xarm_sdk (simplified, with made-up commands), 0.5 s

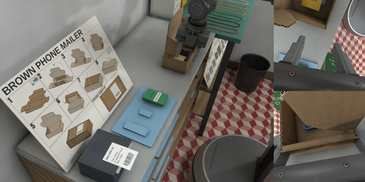R 474 -93 875, 2 73 -69, 100 -3 0, 105. L 431 106 958, 9 0 -100, -99 -5 -9, 54. Base. Camera 281 895 1524, 29 -65 -70, -90 -43 2
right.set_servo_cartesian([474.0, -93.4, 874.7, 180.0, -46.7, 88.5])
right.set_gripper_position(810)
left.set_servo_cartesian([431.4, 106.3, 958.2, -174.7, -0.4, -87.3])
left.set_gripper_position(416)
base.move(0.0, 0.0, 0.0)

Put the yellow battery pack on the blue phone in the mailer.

right.set_servo_cartesian([474.0, -94.3, 875.2, 180.1, -46.9, 88.3])
right.set_gripper_position(747)
left.set_servo_cartesian([435.4, 158.7, 961.8, -176.3, -0.3, -65.1])
left.set_gripper_position(462)
